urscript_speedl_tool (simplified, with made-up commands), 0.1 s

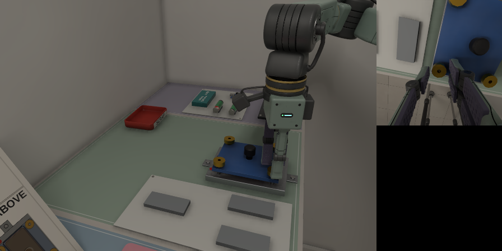R 155 320 451, 1 100 0, 13 0 99, 32. Camera 1204, -1 46 89, 100 3 0

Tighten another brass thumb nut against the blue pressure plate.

speedl(in_tool([0.000, 0.000, 0.006, 0.01, 0.03, 0.02]), a=5)
rq_move(255)
